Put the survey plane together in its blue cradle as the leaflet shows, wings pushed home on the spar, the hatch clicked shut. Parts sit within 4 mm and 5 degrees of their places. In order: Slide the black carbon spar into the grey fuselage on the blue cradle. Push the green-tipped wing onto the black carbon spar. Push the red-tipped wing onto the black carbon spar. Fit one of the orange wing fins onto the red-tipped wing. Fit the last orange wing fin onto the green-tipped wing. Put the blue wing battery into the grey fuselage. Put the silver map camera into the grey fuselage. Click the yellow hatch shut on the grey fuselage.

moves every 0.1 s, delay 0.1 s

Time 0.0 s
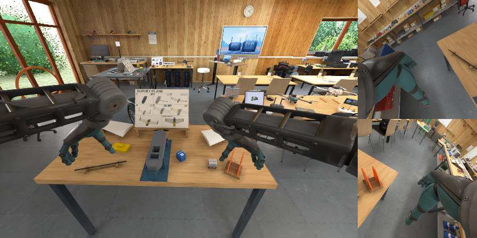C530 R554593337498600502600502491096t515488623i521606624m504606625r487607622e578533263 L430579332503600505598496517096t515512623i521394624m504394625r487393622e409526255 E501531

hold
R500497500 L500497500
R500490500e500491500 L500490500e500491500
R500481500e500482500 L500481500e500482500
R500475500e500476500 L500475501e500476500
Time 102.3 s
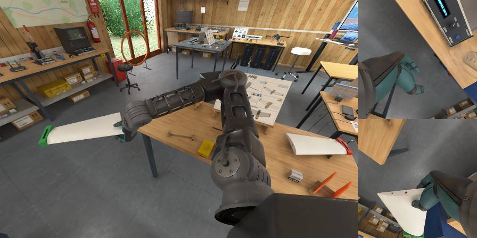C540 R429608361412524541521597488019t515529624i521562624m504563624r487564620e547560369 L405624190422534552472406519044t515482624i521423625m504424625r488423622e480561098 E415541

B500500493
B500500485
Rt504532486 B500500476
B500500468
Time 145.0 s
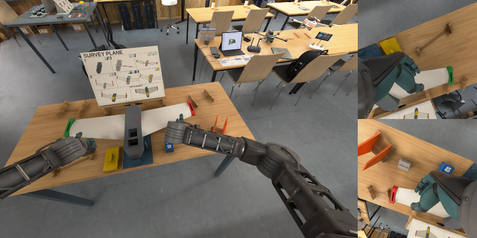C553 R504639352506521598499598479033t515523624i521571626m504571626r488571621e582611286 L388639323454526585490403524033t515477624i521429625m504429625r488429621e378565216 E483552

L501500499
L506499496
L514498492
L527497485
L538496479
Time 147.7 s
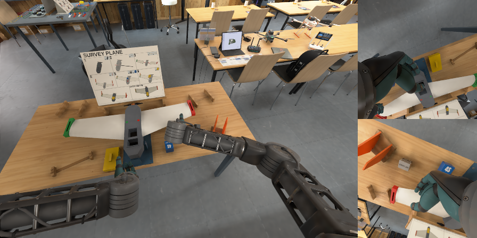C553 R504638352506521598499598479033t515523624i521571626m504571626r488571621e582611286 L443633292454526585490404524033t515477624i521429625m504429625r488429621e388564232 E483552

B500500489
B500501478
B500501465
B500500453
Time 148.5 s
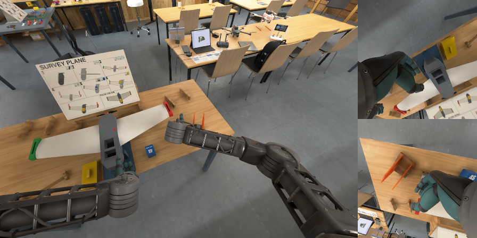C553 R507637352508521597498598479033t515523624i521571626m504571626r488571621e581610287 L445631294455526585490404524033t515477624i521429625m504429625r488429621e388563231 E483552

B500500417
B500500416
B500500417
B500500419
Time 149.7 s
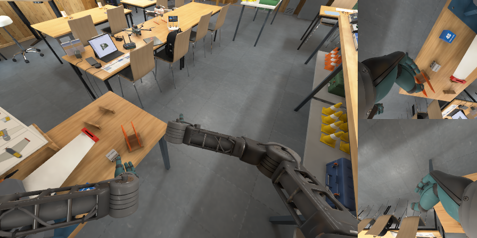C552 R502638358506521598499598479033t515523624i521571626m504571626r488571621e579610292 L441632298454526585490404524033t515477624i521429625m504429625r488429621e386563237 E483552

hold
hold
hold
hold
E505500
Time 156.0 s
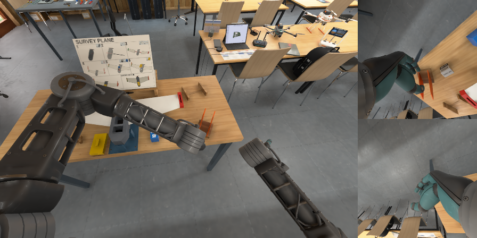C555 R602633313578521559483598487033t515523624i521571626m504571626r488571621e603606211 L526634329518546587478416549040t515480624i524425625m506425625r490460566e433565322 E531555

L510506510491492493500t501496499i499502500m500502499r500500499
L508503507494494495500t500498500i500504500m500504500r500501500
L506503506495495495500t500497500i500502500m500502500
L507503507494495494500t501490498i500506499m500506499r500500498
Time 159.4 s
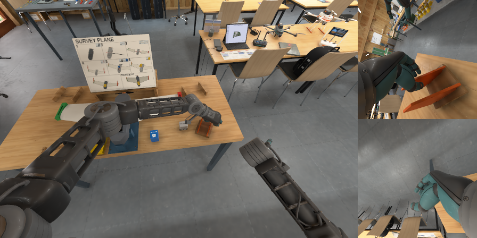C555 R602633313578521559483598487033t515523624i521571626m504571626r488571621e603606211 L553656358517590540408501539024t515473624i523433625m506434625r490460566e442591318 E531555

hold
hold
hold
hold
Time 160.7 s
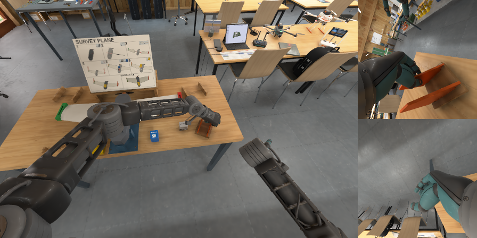C555 R602633313578521559483598487033t515523624i521571626m504571626r488571621e603606211 L553659359518590540408501539005t515463625i524442625m506444626r490460566e443592318 E531555

Li500505500m500500499
Lt500497499i500501500m500502499
Lt501487496i499502498m500506497r500500499
Lt502479493i498506497m499509496r500500497
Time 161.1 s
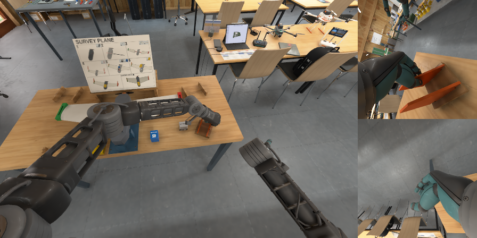C555 R602633313578521559483598487033t515523624i521571626m504571626r488571621e603606211 L553659359518590540408501539004t515464625i524446626m506445625r490460566e443592318 E531555

Lt503476490i498510495m499512494
Lr500500497
Lr500500497
hold
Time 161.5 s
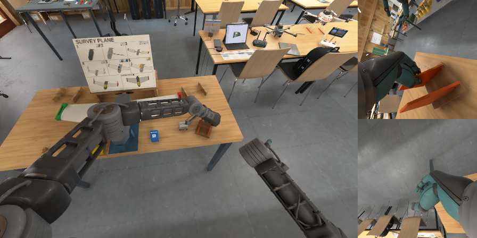C555 R602633313578521559483598487033t515523624i521571626m504571626r488571621e603606211 L553659359518590540408501539000t515461624i524445625m507446625r490460562e443592318 E531555

Li497510496r500500497
hold
L500499500t502479491r500499497
L500492500
L500484500
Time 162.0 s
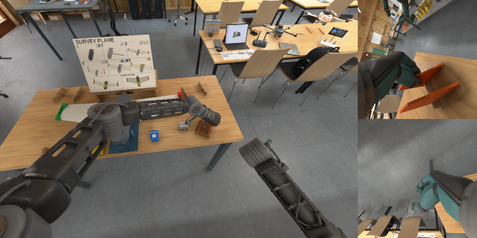C555 R602633313578521559483598487033t515523624i521571626m504571626r488571621e603606211 L553658359517590540408501539001t515461624i523445625m507446625r490459558e443592318 E531555

L497471500500498500500r500499499
L493462500500497501500
L488453500499495501500
L484449500499494501500m498512494r500499499e479473506
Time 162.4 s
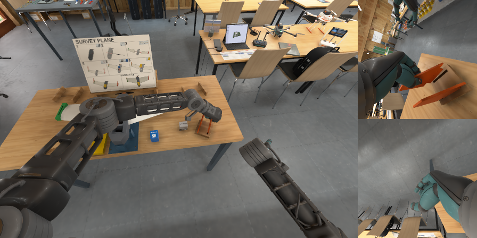C555 R602633313578521559483598487033t515523624i521571626m504571626r488571621e603606211 L551646359516590540407500536001t515461624i523445625m507446625r490458556e440587320 E531555

L480446501498492500500e477473505
L478449504498492500500e477474503
L478462508498492500500
L479475512499492501500
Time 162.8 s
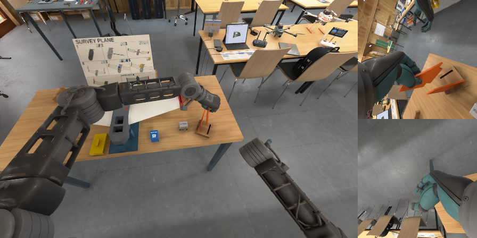C555 R602633313578521559483598487033t515523624i521571626m504571626r488571621e603606211 L543625360512591540403501526000t515461624i523445625m505446625r490457556e431576322 E531555

L483488512499494501500
L486493512499495500500
L480497520499493501500
L472498530498490501500
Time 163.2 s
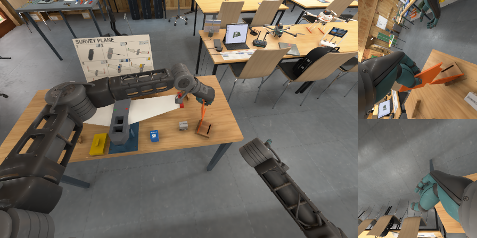C555 R602633313578521559483598487033t515523624i521571626m504571626r488571621e603606211 L536620365508592539402501517000t515461624i523445625m505446625r490457556e425573321 E531555

L468501538498489501500
L467507541498490500500
L472511540499491500500e496501499
L475512539499492501500
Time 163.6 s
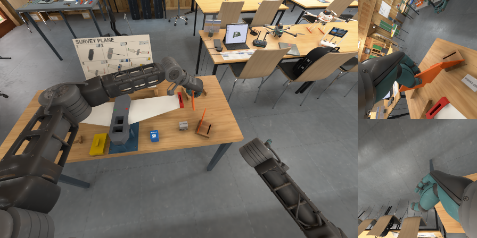C555 R602633313578521559483598487033t515523624i521571626m504571626r488571621e603606211 L523621380501593537400500503000t515461624i523445625m505446625r490457556e421573321 E531555

L479513537499493501500
L481514535499494500500
L482514534500495500500
L483513533500495500500
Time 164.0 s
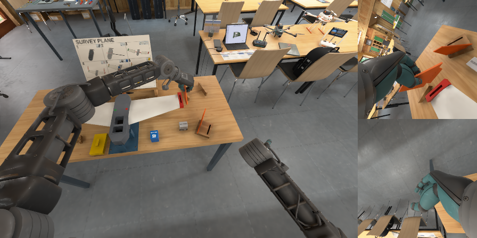C555 R602634313578521559483598487033t515523624i521571626m504571626r488571621e603606211 L514627395497593535400500494000t515461624i523445625m505446625r490457556e423575321 E531555

L486511528500496500500t501479491
L490509520500497500500
L494505511500498501500
hold
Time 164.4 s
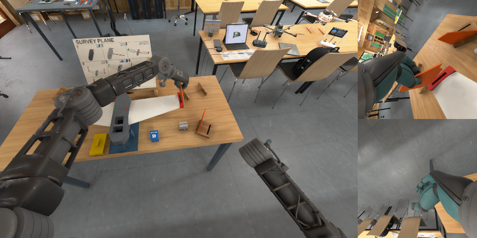C555 R602634313578521559483598487033t515523624i521571626m504571626r488571621e603606211 L509632405495594535401499488000t515461624i523445625m505446625r490457556e428578321 E531555

hold
hold
L500502500500502500500
L500504500500505499500
L500505499500506499500
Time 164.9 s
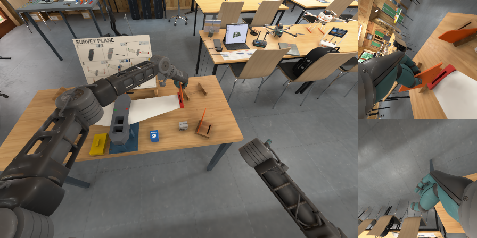C555 R602634313578521559483598487033t515523624i521571626m504571626r488571621e603606211 L509632405495594535401499489000t515461624i523445625m505446625r490457556e429578321 E531555

L500506499500506500500
L500505500500504500500
L500505500
L500504500
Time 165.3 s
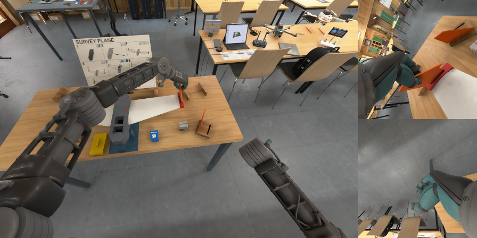C555 R602634313578521559483598487033t515523624i521571626m504571626r488571621e603606211 L509634405498594535400499496000t515461624i523445625m505446625r490457556e430580321 E531555

L500504500
L500503500
L499502500
L498501500
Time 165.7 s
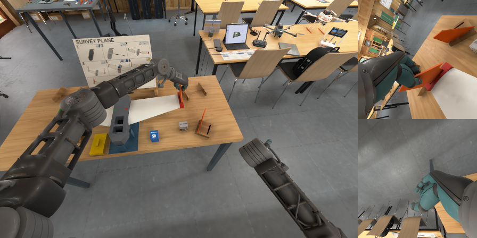C555 R602633313578521559483598487033t515523624i521571626m504571626r488571621e603606211 L509636405498594535400499497000t515461624i523445625m505446625r490457556e430581321 E531555

L498500500
L498500500
Lt500479492m500512493
L499500499
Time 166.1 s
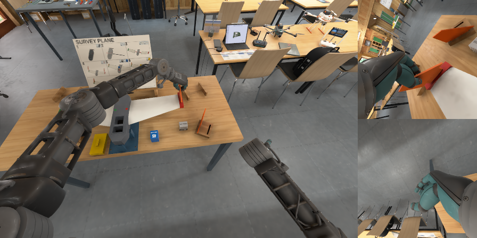C555 R602634313578521559483598487033t515523624i521571626m504571626r488571621e603606211 L508636405498594535400499496000t515461624i523445625m505446625r490457556e429581321 E531555

L499500499
L498500500
hold
L500500501
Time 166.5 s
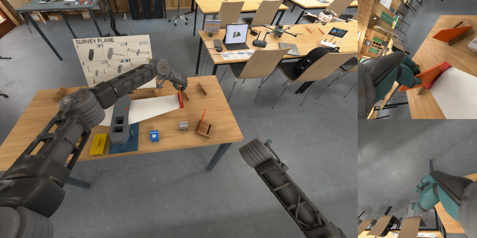C555 R602634313578521559483598487033t515523624i521571626m504571626r488571621e603606211 L508636405498594535400499497001t515461624i523445625m506447625r490457556e429581321 E531555

L502500502
L503501502
L503500501501500500500
L501501500503500501500
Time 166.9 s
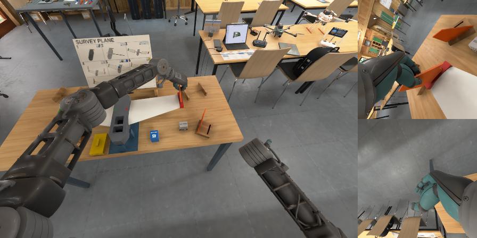C555 R602634313578521559483598487033t515523624i521571626m504571626r488571621e603606211 L508636406498594535400499497001t515462625i523445625m506447625r490457556e430581321 E531555

L500501499504500501500
L500502498e494497500
L500502498502500500500
L500501498502500500500
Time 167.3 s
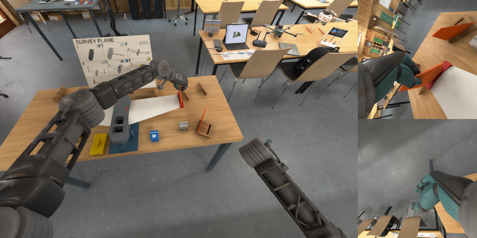C555 R602634313578521559483598487033t515523624i521571626m504571626r488571621e603606211 L508637405497592539400499497001t515462625i523445625m506447625r490457556e428581321 E531555

L500502498502500500500
hold
hold
hold
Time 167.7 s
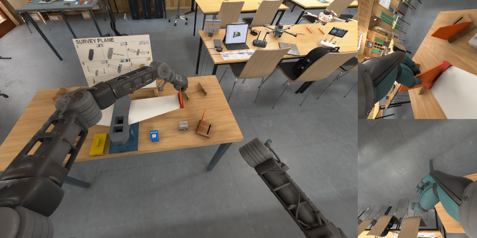C555 R602633313578521559483598487033t515523624i521571626m504571626r488571621e603606211 L508637405497591541400499497001t515462625i523445625m506447625r490457556e427580321 E531555

L500502499501499501500
L500505498502498501500
L500506498
L499507498501499500500
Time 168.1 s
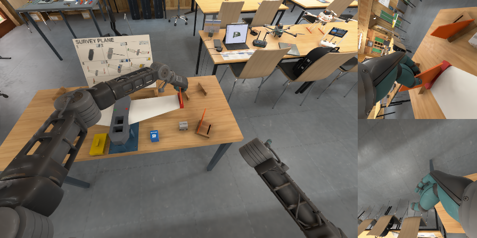C555 R602633313578521559483598487033t515523624i521571626m504571626r488571621e603606211 L508638404496591542400498495001t515462625i523445625m506447625r490457556e426580321 E531555

L499506500
L500505500501500499500i499509497
hold
hold
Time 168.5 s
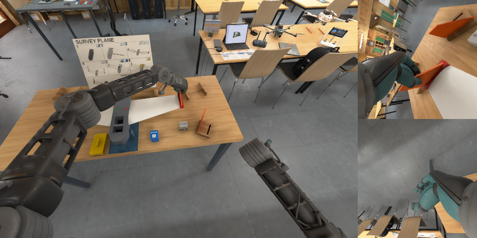C555 R602633313578521559483598487033t515523624i521571626m504571626r488571621e603606211 L508640404496590543400499494001t515462625i523445625m506447625r490457556e425581320 E531555

hold
L498500500t500489496i499505498m500506497
L497500500t500499500i499500500m500501500
L496500499t500502500i500498500m500498500
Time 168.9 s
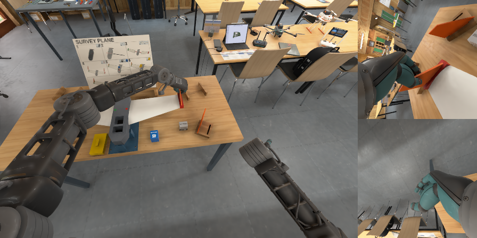C555 R602633313578521559483598487033t515523624i521571626m504571626r488571621e603606211 L508640404497590543400499494001t515462625i524445625m507446625r490457556e425581320 E531555

L496500499t500504500i500496500m500496500
L495500499t500509499i500491499m500490499r500501502
L495501500i500491499m500490499r500502506
L497500500t500505500i500492500r500502508
